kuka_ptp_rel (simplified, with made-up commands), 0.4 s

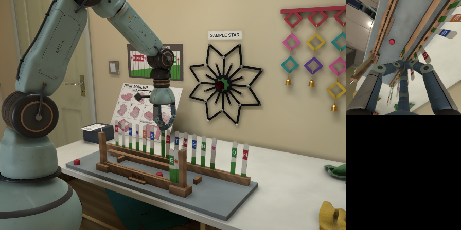R joints 6 15 110 0 46 -14, 434 -52 200, 1 -2 -100, 99 14 0, 0, tips 0 -7 146, 6 5 145, -6 5 145. Torso joints 283. Base. Camera -364 -849 522, 71 66 -24, 68 -73 -2

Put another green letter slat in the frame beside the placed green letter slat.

PTP_REL {A1 9.41, A2 -3.60, A3 7.11, A4 0.04, A5 -3.70, A6 -8.91}
GRIP(17.3)
SET_index({index_x 0.1, index_y -0.1, index_z 0.9})
SET_middle({middle_x -1.4, middle_y -1.2, middle_z 1.7})
